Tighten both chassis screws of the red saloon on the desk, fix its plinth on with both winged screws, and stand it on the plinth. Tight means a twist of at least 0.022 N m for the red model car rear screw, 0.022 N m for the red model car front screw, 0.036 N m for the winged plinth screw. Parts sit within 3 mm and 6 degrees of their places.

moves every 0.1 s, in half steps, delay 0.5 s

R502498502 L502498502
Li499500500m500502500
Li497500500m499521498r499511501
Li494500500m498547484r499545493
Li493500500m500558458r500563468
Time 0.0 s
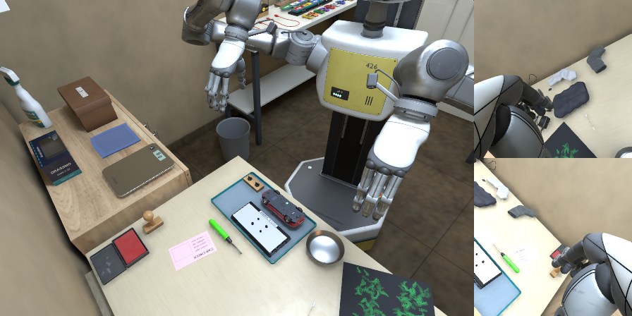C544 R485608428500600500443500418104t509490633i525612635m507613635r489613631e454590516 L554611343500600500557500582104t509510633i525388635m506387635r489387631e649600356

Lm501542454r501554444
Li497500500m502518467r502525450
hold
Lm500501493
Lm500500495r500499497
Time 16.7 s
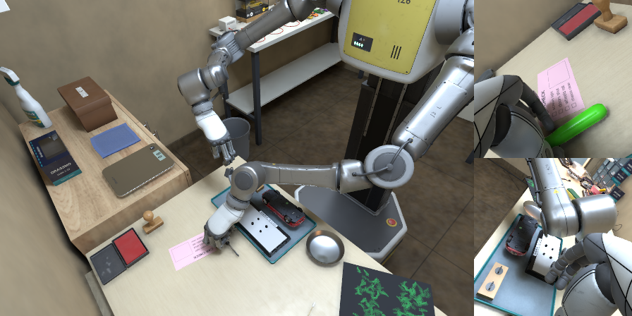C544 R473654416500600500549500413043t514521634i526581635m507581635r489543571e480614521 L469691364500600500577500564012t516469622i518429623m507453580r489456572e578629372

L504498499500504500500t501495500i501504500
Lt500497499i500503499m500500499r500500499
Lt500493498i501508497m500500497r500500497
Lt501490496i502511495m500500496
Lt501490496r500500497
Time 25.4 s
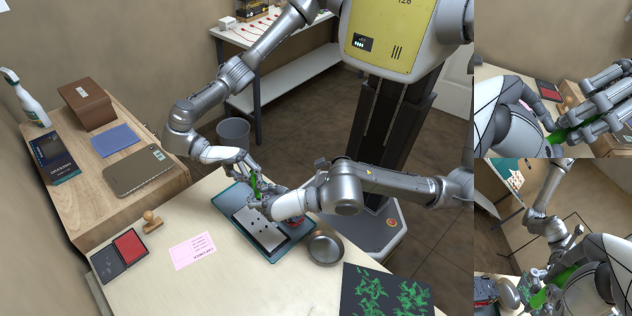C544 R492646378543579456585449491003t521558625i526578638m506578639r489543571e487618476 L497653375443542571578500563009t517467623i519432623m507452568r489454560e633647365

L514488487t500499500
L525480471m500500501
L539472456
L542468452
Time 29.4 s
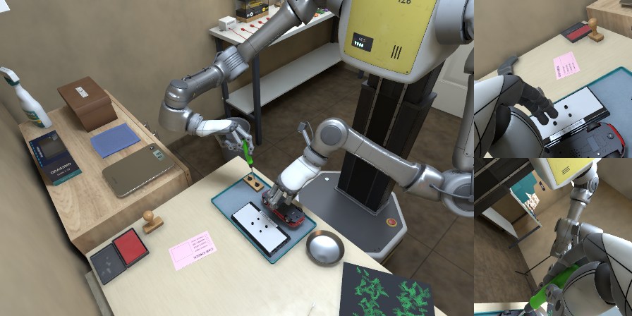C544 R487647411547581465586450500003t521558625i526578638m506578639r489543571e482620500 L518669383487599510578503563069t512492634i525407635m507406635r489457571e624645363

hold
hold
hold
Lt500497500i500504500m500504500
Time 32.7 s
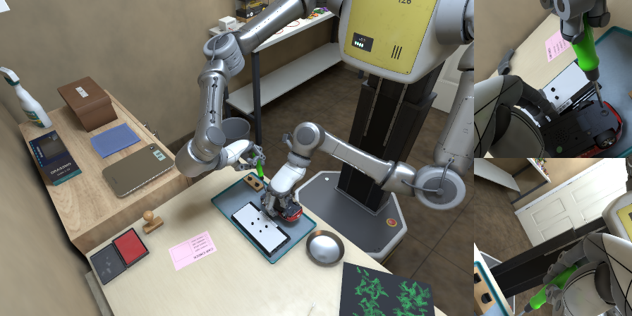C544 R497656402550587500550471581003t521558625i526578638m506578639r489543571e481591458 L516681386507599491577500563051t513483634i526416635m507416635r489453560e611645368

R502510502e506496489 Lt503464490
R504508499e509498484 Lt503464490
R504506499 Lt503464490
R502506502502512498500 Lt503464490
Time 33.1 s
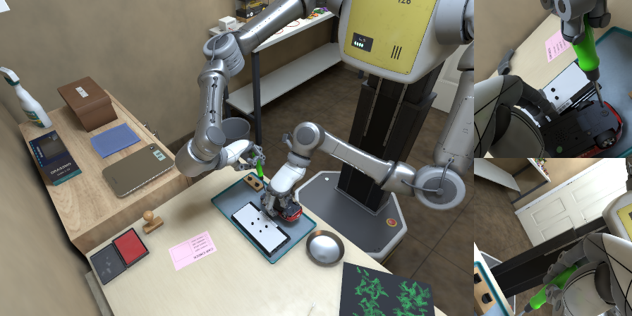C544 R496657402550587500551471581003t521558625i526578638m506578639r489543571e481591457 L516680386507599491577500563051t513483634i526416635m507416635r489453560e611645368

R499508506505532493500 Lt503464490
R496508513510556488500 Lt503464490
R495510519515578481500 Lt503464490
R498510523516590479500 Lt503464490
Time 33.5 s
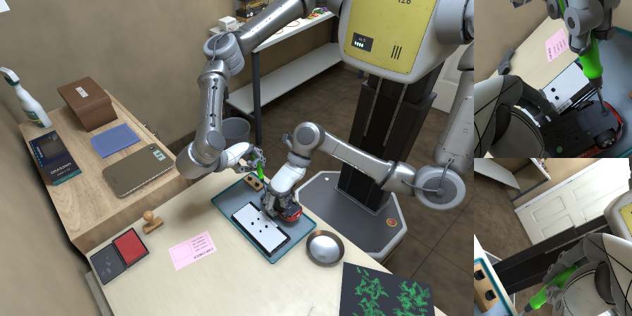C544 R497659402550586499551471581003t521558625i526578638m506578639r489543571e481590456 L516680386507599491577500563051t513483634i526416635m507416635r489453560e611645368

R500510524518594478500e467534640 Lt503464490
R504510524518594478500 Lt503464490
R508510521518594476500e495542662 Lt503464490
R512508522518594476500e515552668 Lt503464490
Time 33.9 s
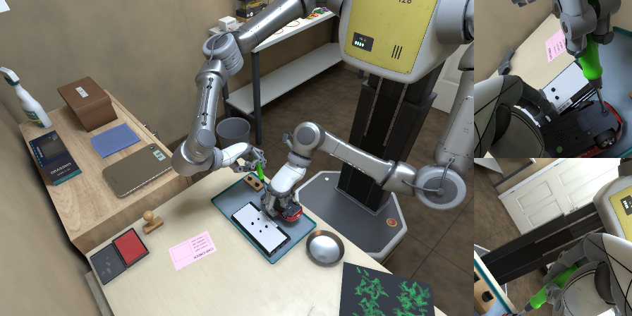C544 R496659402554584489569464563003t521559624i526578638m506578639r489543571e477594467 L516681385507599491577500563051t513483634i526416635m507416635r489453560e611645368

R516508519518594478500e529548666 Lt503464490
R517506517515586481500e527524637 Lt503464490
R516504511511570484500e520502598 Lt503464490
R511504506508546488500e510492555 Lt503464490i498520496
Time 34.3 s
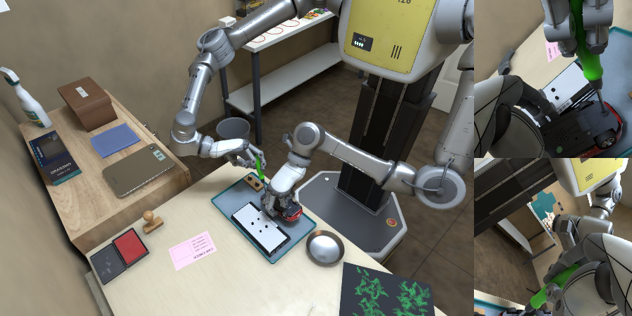C544 R496660405551579467585449512003t521559624i526579638m506578639r489543571e472598490 L516680386507599491577500563051t513483634i526416635m507416635r489453560e611645368

R509504502503522495500 Lt503464490
Lt503464490
Lt503464490
R504502499 Lt503464490
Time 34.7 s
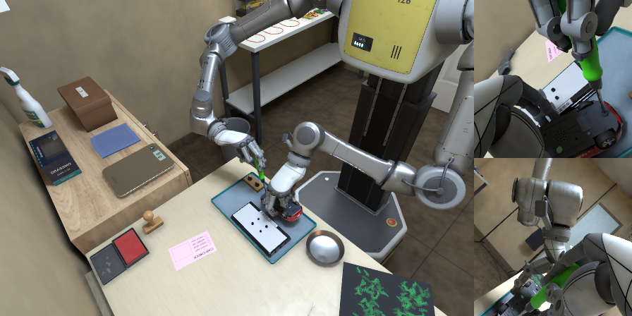C544 R497661409533578447562440450003t521559624i526579638m506578639r489543571e476604526 L516680386507599491577500563051t513483634i526416635m507416635r489453560e611645368

R504500499 Lt503464490
R502494502 Lt503464490
R498488500498490502500 Lt503463490
R495486497495472507500 Lt503463490
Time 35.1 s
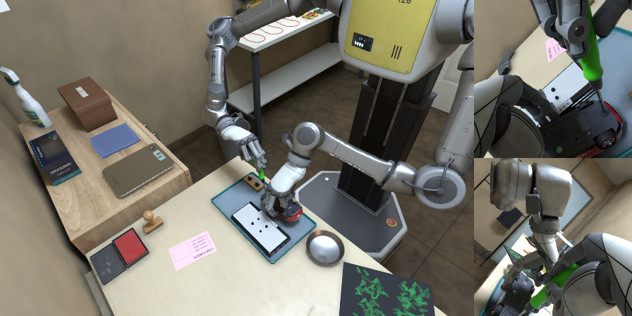C544 R498661409528578444552439440003t521559624i526579638m506578639r489543571e476603530 L516680386507599491577500563051t513483634i526417635m507416635r489453560e611645368

R493488493490448512500e492516432 Lt503463490
R490490488487426517500e486512391 Lt503463490
R488492482484412521500e486504356 Lt503463490
R492492479482406522500e490492335 Lt503463490
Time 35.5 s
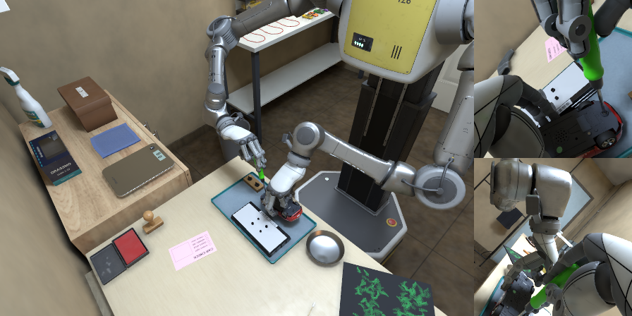C544 R497660410529578445553439442003t521559624i526578638m506578639r489543571e476603530 L516680386507599491578500563051t513483634i526417635m507416635r489453560e611645368

R496494478484404521500e502482327 Lt503463490
R500492480484404523500e513472327 Lt503463490
R506492479482406526500e522466335 Lt503463490
R510492478482406526500e531456348 Lt503463490
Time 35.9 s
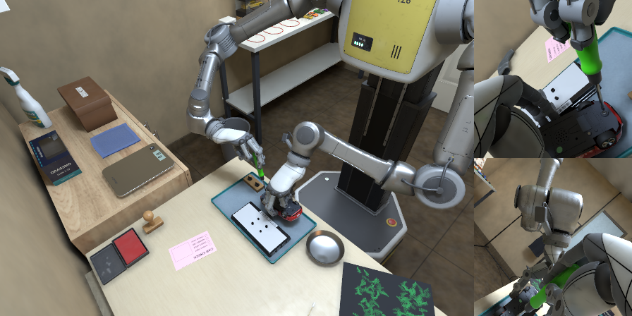C544 R496658408542577452576441472003t521559624i526578638m506578639r489543571e475605518 L516680386507599491577500563051t513483634i526417635m507416635r489453560e611645368

R511490482486414523500e530442366 Lt503463490
R510490486489428518500e528444397 Lt503463490
R507492493492452514500e519462436 Lt503463490
Lt503463490
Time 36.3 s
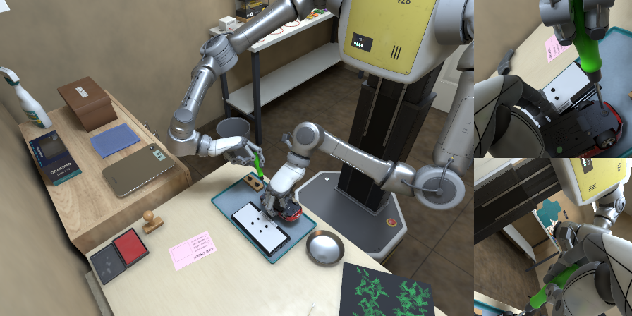C544 R495658405555580478580457542003t521559624i526578638m506578639r489543571e475601478 L516680386507599491577500563051t513483634i526417635m507416635r489453560e611645368

R502498502498494502500 Lt503463490
Lt503463490
Lt503463490
R502500502 Lt503463490
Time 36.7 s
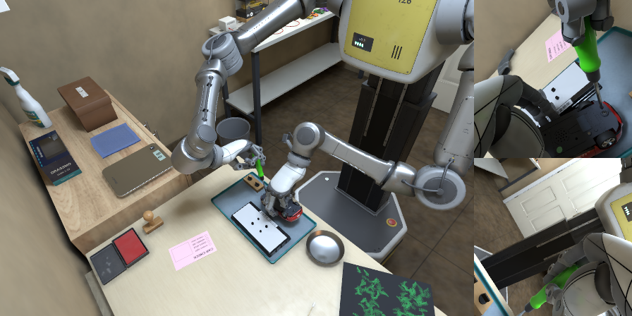C544 R496657402551586497553471580003t521559624i526578638m506578639r489543571e480591459 L516681385507599491577500563051t513483634i526417635m507416635r489453560e611645368

R504506501 Lt503463490
R504510499502498500500 Lt503463490
R504510499 Lt503463490
R504508499500500500500 Lt503463490
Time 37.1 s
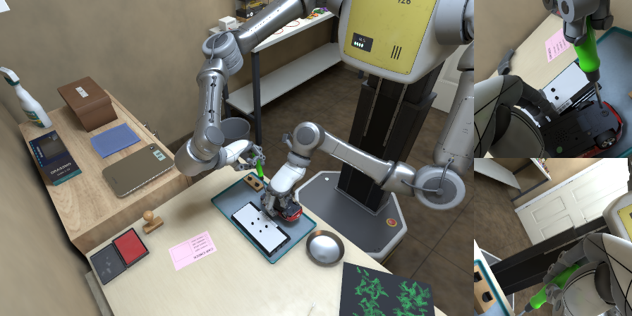C544 R496657402551586498551472581003t521559624i526578638m506578639r489543571e480590458 L516680386507599491577500563051t513483634i526417635m507416635r489453560e611645368

R506508499 Lt503463490
R503506504502512498500 Lt503463490
R499508506507532493500 Lt503463490
R496510513512558488500e481520550 Lt503463490
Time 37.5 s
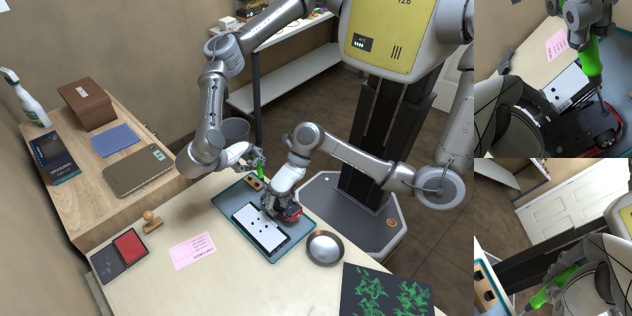C544 R497659402551586499550471582003t521559624i526578638m506578639r489543571e481591457 L516680386507599491577500563051t513483634i526417635m507416635r489453560e611645368

R495512519515578483500e467524585 Lt503463490
R498512523516590479500e461528617 Lt503463490
R500512524518594478500 Lt503463490
R504512524518594478500 Lt503463490
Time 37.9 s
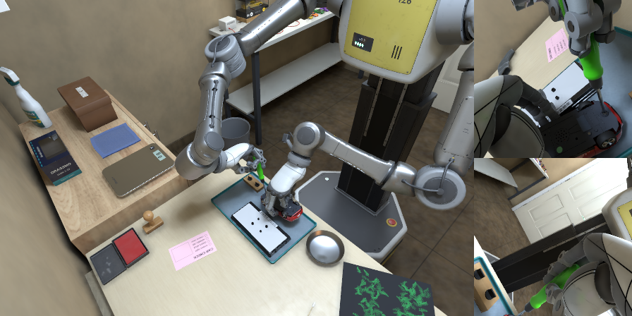C544 R497659402553585496557468576003t521559624i526579638m506578639r489543571e481593459 L516680386507599491577500563051t513483634i526417635m507416635r489453560e611645368

R508512523518594476500e496548665 Lt503463490
R512510522518594476500e517556670 Lt503463490
R514508520518594478500e526542664 Lt503463490
R515508517515586481500e532530639 Lt503463490
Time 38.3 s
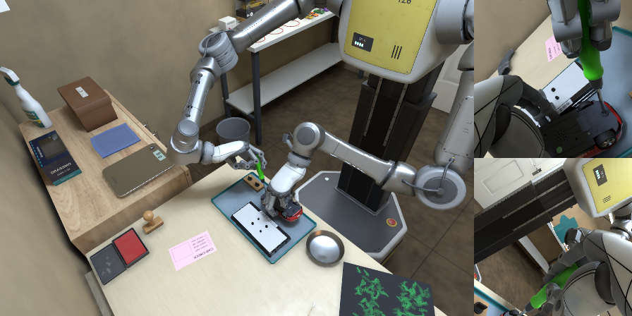C544 R496660405554580474583453528003t521559624i526579638m506578639r489543571e473597481 L516680386507599491577500563051t513483634i526417635m507416635r489453560e611645368

R517506513511570484500e527514603 Lt503463490
R514504508508546488500e518504562 Lt503463490
R509504502503522495500 Lt503463491
Lt503463490
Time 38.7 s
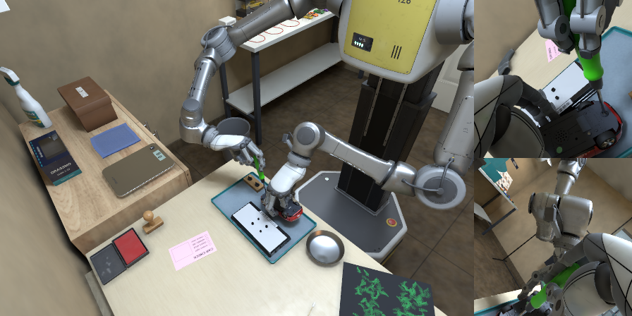C544 R496661408541578452573440466003t521559624i526579638m506578639r489543571e474605515 L516680386507599491577500563051t513483634i526417635m507416635r489453560e611645368

R504504499500502500500 Lt503463490i498519496
Lt503463490
Lt503463490
R504500499 Lt503463490
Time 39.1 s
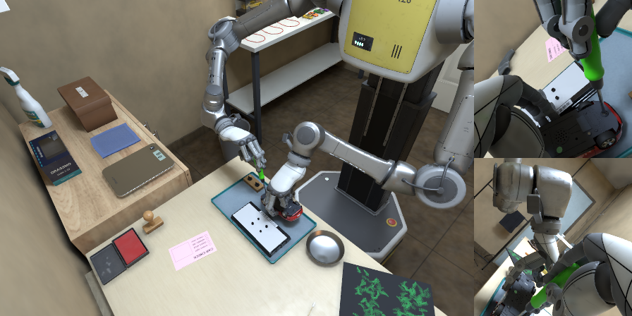C544 R498661409529578444551438441003t521559624i526579638m506578639r489543571e477606530 L516680386507599491577500563051t513483634i526417635m507416635r489453560e611645368

R502494502 Lt503463490
R500490500498490502500 Lt503463490
R496488499495472507500 Lt503463490m500519495
R491488494490448514500e487508429 Lt503463490
R487490486485426519500e481506386 Lt503463490
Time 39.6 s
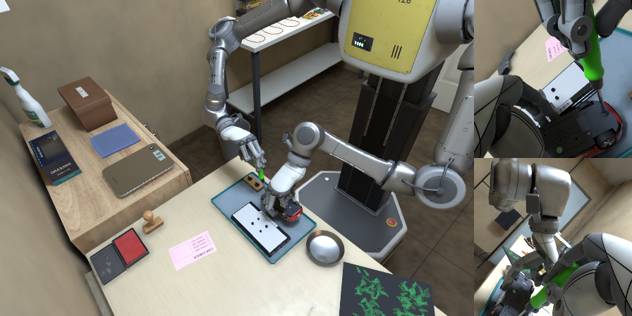C544 R497661409529577444551438441003t521559624i526579638m506578639r489543571e478606531 L516680386507599491577500563051t513484634i526417635m507416635r489453560e611645368

R488490482484410521500e483500351 Lt503463490
R492492479484406521500e489490331 Lt503463490
R498492478482404524500e500478323 Lt503463490
R502492477482404524500e512470325 Lt503463490
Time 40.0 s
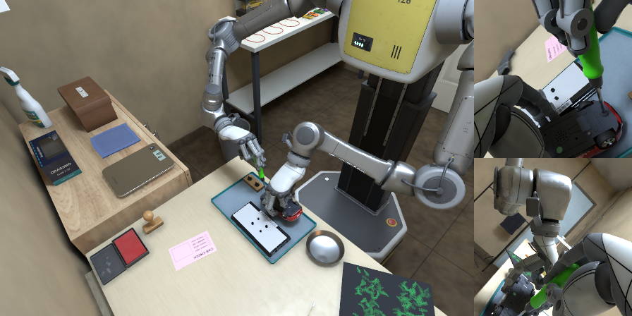C544 R497660410534577446560438449003t521559624i526579638m506578639r489543571e477607525 L516680386507599491577500563051t513484634i526417635m508416635r489453560e611645368

R506490477482404526500e524464333 Lt503463490
R510492478484404525500e530446342 Lt504463490
R513490481486414523500e526432367 Lt504463490
R510490486487430519500e524442398 Lt504463490
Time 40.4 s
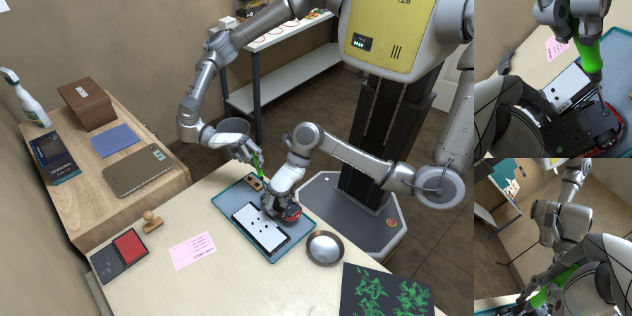C544 R495659407551577462584446503003t521559624i526579638m506578639r489543571e474605494 L516681386507599491577500563051t513484634i526417635m508416636r489453560e611645368

R507492493492454514500e519460438 Lt504463490
R504496499497478507500 Lt504463490
Lt504463490
Lt504463490
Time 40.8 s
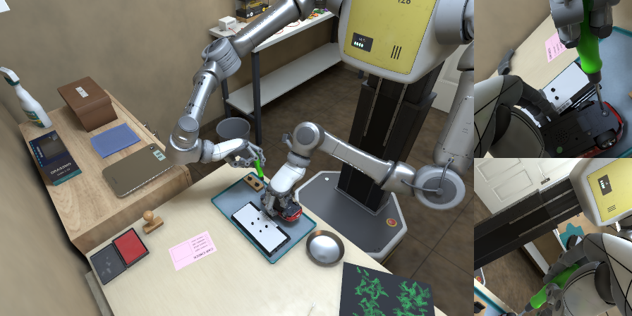C544 R496658403555583488568463563003t521559624i526579638m506578639r489543571e479595465 L516681386507599491577500563051t513484634i526417635m508416636r489453560e611645368

Lt504463490
R504498499500500502500 Lt504463490m498519494
R506502497 Lt504463490
R506506497502500502500 Lt504463490
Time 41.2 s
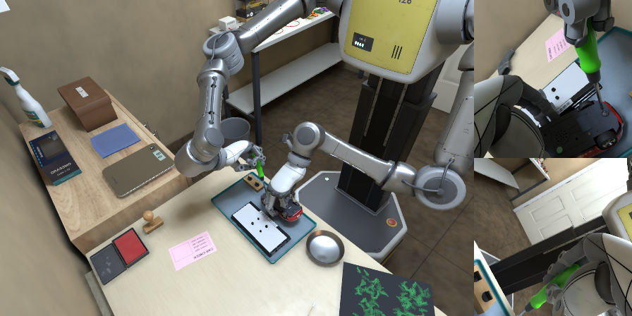C544 R497657402551586499551471581003t521559624i526579638m506578639r489543571e480590458 L516680385507599491577500563051t513484634i526417635m508416636r489453560e611645368

R504508499 Lt504463490
R504508499 Lt504463490
R504508501 Lt504463490
R503506504502512498500 Lt504463490
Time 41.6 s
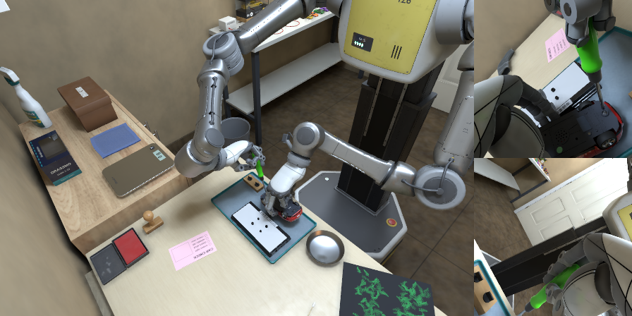C544 R496657402551586499550471581003t521559624i526579638m506578639r489543571e481590457 L516680386507599491577500563051t513484634i526417635m507416636r489453560e611645368

R499506508505532493500 Lt504463490
R496508513510556488500e477516551 Lt504463490
R495510519515578483500e465522586 Lt504463490
R496512523517590481500e461530617 Lt504463490
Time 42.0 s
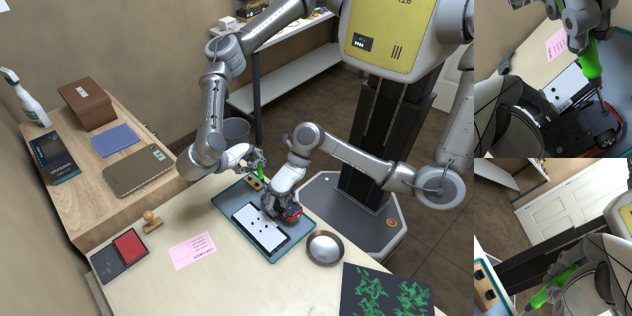C544 R497659401550586500551471581003t521559624i526579638m506578639r489543571e482591455 L516680385507599491577500563051t513484634i526417635m507416636r489453560e611645368

R498510525516594479500e465532641 Lt504463490
R504510524516594479500e476534655 Lt504463490i498519496
R508510523518594478500e494546666 Lt504463490
R510508523518594476500e513552670 Lt504463490
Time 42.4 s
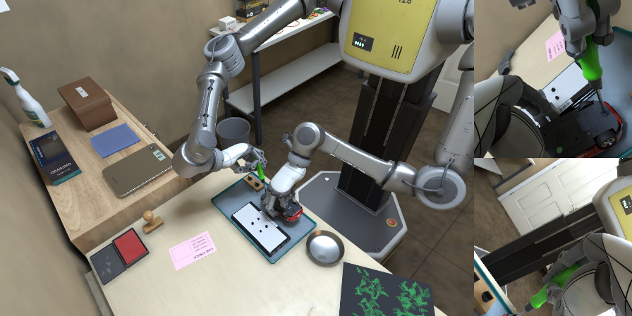C544 R496660402554584490569464563003t521559624i526579638m506578639r489543571e477594466 L516681385507599491577500563051t513484634i526417635m507416636r489453560e611645368

R514508522516596479500e527546668 Lt504463490
R516506519515586481500e531530643 Lt504463490
R517504515511570484500 Lt504463490
R513504506506546489500 Lt504463490
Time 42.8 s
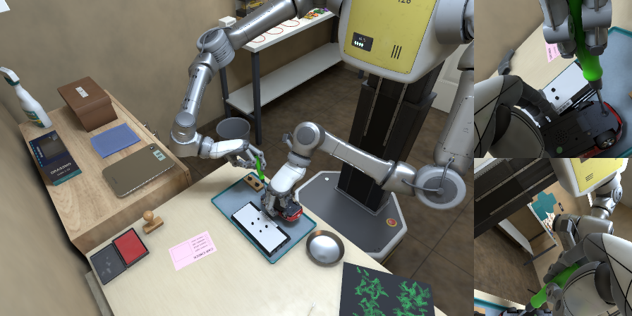C544 R496661406550579465585448504003t521559624i526579638m506578639r489543571e471600498 L516680386507599491577500563051t513484634i525417635m507416635r489453560e611645368

R509504502503522495500 Lt504463490
Lt504463490
Lt504463490
Lt504463490
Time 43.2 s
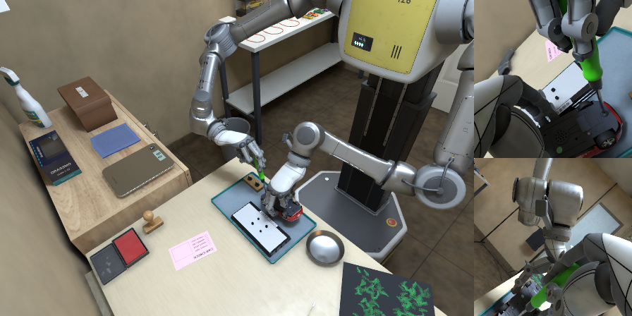C544 R497661409536578449566440454003t521559624i526579638m506578639r489543571e475605522 L516680386507599491577500563051t513484634i525417635m507416635r489453560e611645368

R502500502 Lt504463490
R502494502 Lt504463490
R500488500498490502500 Lt503463490
R496486499495472507500 Lt503463490
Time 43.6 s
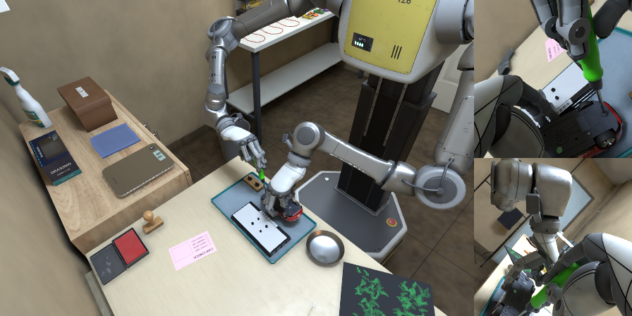C544 R498661409529578445552439440003t521559624i526579638m506578639r489543571e477604530 L516680386507599491578500563051t513484634i525417635m507416635r489453560e611645368

R491488494490450512500e489510431 Lt503463490
R487490486487426517500e483508387 Lt503463490
R488490480484410521500e484502350 Lt503463490
R492492477484404521500e491492331 Lt503463490
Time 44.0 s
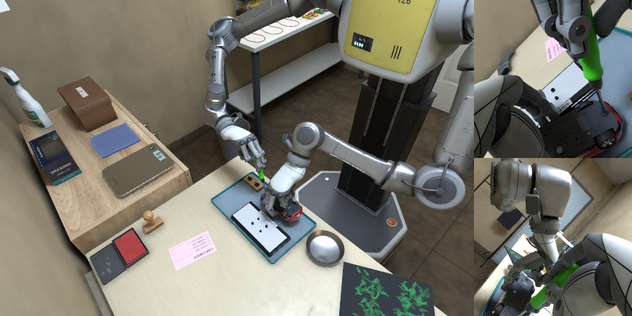C544 R498660410530578445553439442003t521559624i526579638m506578639r489543571e477604530 L516680386507599491578500563051t513484634i525417635m507416636r489453560e611645368

R498492478484404521500e502480323 Lt503463490
R502492477484404523500e515472326 Lt503463490
R506492479482404524500e526464332 Lt503463490
R510492478484404523500e534450341 Lt503463490
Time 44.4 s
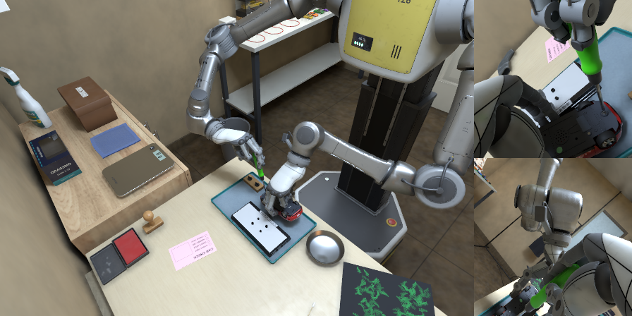C544 R495659408545577455579442480003t521559624i526579638m506578639r489543571e474606510 L516681386507599491577500563051t513484634i525417635m507416636r489453560e611645368

R510490480486414521500e530430364 Lt503463490
R510490486489430518500e526438400 Lt503463490
R507492493492454514500e519460438 Lt503463490
R506496499497476507500 Lt503463490
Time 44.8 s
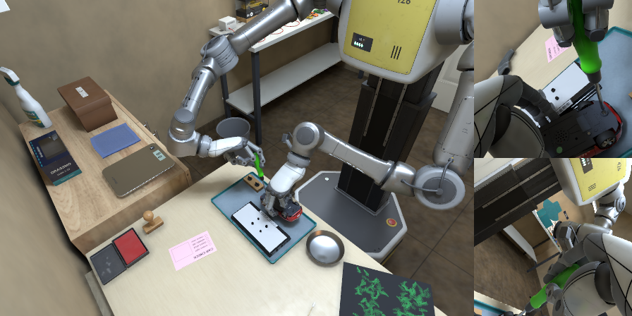C544 R495658405555580476582454535003t521559624i526579638m506578639r489543571e475603485 L516681386507599491577500563051t513484634i525417635m507416636r489453560e611645368

Lt503463490
R500498502500500502500 Lt503463490
Lt503463490
Lt503463490
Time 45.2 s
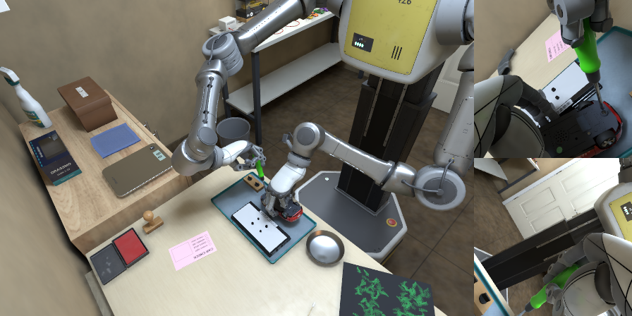C544 R497657402551586499553470580003t521559624i526579638m506578639r489543571e480590458 L516680385507599491577500563051t513484634i525417635m507416635r489453560e611645368

R503500504498500500500 Lt503463490
R503506504496500501500 Lt503463490
R503510504496502501500 Lt503463490
R504510501 Lt503463490
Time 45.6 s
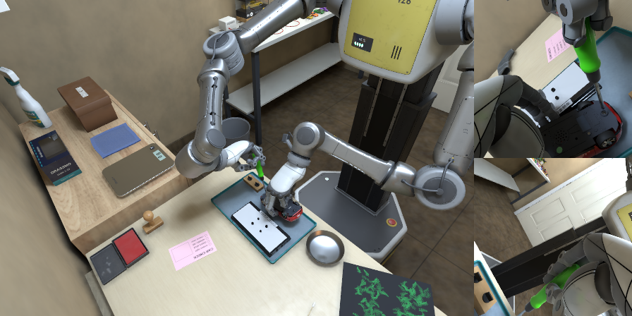C544 R496657402550587500551471581003t521559624i526579638m506578639r489543571e481589456 L516680386507599491577500563051t513484634i525417635m507416636r489453560e611645368

R504508499 Lt503463490
R506510497 Lt503463490
R502510500502510498500 Lt502463490
R501512504505528493500 Lt502463490
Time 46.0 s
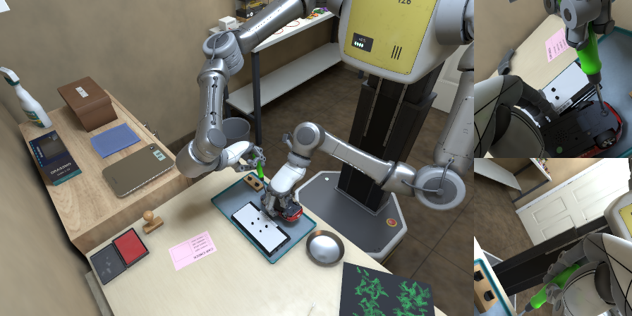C544 R497658402550587498551473582003t521559624i526579638m506578639r489543571e480590457 L516680386507599491577500563051t513484634i525417635m507416636r489453560e611645368

R498514511508548488500 Lt502463490
R499516514512564486500e476524566 Lt502463490
R499516516513574483500e469524587 Lt502463490
R501514518515578481500e471528605 Lt502463490
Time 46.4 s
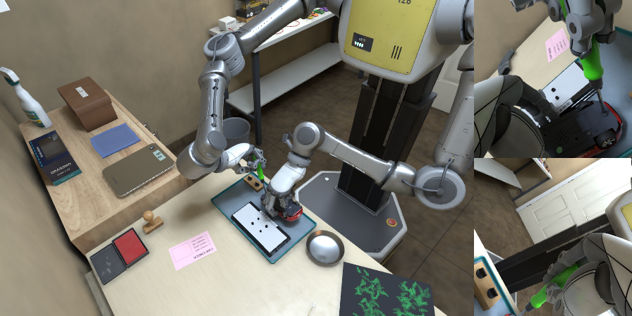C544 R497659401550586497553472580003t521560624i526579638m506578639r489543571e481591457 L516680386507599491577500563051t513484634i525417635m507416635r489453560e611645368

R504514520515580481500e474528621 Lt502463490
R506514519515580481500e484536631 Lt502463490
R510514519513580481500e497544639 Lt502463490
R512514518513578481500e514552644 Lt502463490
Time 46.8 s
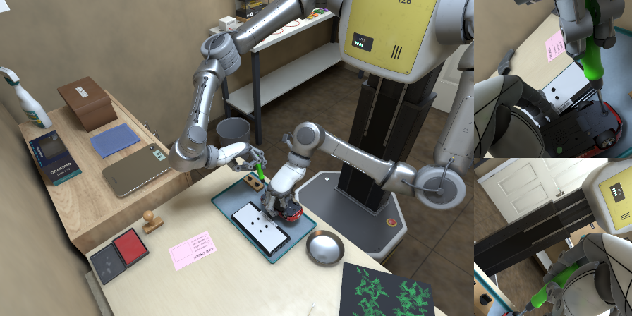C544 R496660403554583485574462556003t521560623i527580638m506579639r489543571e478594465 L516680386507599491577500563051t513484634i525417635m507416635r489453560e611645368

R513512518515578481500e522542638 Lt502463490
R517512515515580481500e529536633 Lt502463490
R518510511513572483500e529524611 Lt502463490
R516508509510558486500e521510580 Lt502463490
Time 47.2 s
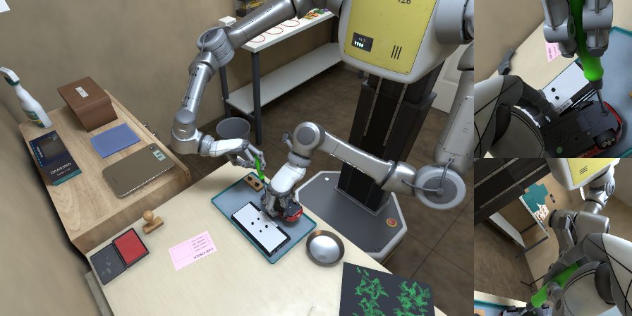C544 R495661406549578462584446499003t521560623i527580638m506579639r489543571e472600497 L516680386507599491577500563051t513484634i525417635m507416635r489453560e611645368

R513508504506538491500 Lt502463490
R508508501503520495500 Lt502463490
Lt502463490
Lt502463490
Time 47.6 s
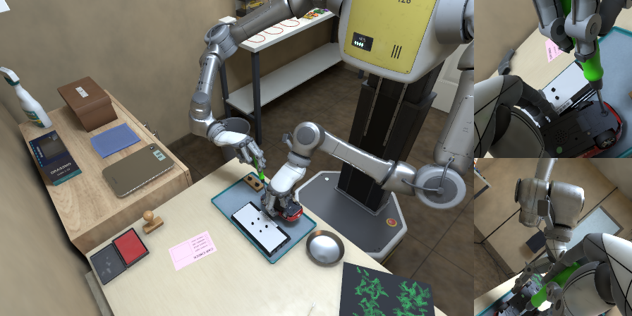C544 R497662409536577448567439456003t521560623i527580638m506579639r489543571e475605518 L516680386507599491577500563051t513484634i525417635m507416635r489453560e611645368

Lt502463490
R506502499 Lt502463490
R504494501 Lt501463490
R500488500499490504500 Lt501463490
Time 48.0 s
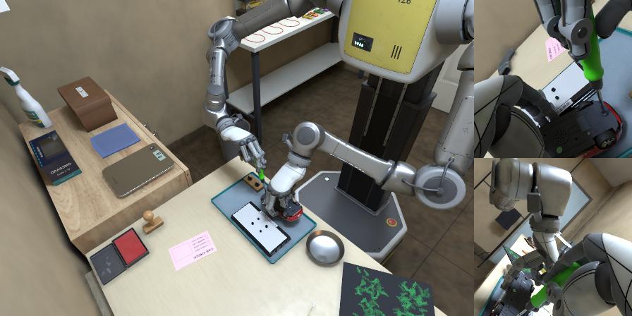C544 R497662409528577443551438440003t521560623i527580638m506579639r489543571e477605530 L516680386507599491577500563051t513484634i525417635m507416635r489453560e611645368

R496486499496472509500 Lt501463490
R491486494490448514500e487508431 Lt501463490
R488490488487424519500e483508387 Lt501463490
R488490482484410521500e483502353 Lt501463490
R492492479484406523500e487488333 Lt501463490
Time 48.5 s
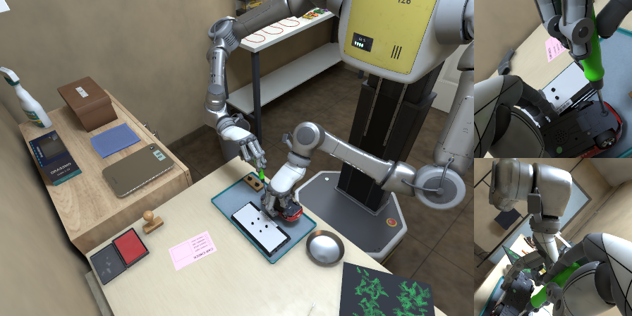C544 R498661410528577444551438441003t521560624i527579638m506579639r489543571e477605530 L516681386507599491577500563051t513484634i525417635m507416636r489453560e611645368

R498492476484406523500e498480325 Lt501463490
R502490477484404523500e512472325 Lt501463490
R506492479484404525500e524466333 Lt501463490
R510490478484404525500e532456346 Lt501463490
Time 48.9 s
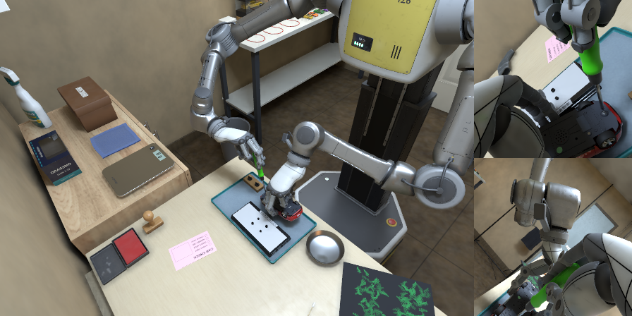C544 R496659409539577450573440466003t521560624i527579638m506579639r489543571e475606519 L516680386507599491577500563051t513484634i525417635m507416635r489453560e611645368

R512490479486414523500e529440369 Lt501463490
R512492486487430519500e522440400 Lt501463490
R505494493492452514500e519458438 Lt501463490
R504496499 Lt501463490
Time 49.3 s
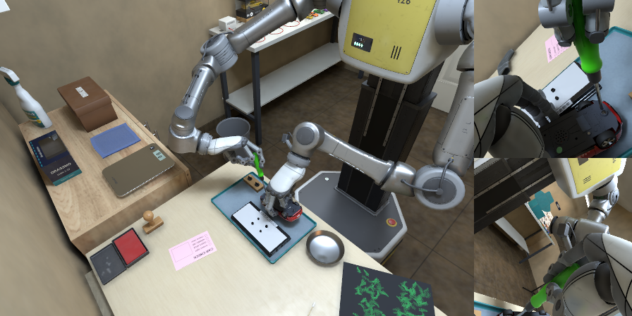C544 R495658405555580474582455535003t521560624i527579638m506579639r489543571e476601479 L516680386507599491577500563051t513484634i525417635m507416635r489453560e611645368

Lt501463490
R502498502500500502500 Lt501463490
Lt501463490
Lt501463490
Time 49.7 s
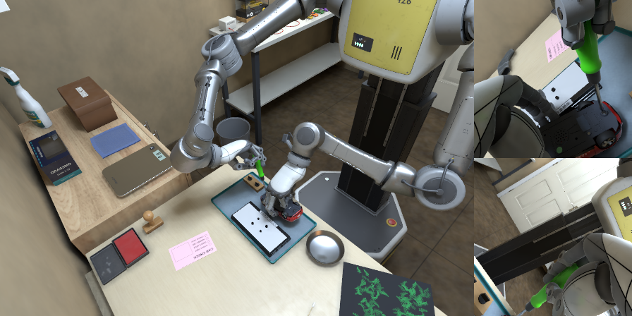C544 R496657402552586496555471578003t521560624i527579638m506579639r489543571e480591459 L516680385507599491577500563051t513484634i525417635m507416635r489453560e611645368

R502500502 Lt501463490
R504504499 Lt501463490
R504508499500498502500 Lt501463490
R504508499 Lt500463490
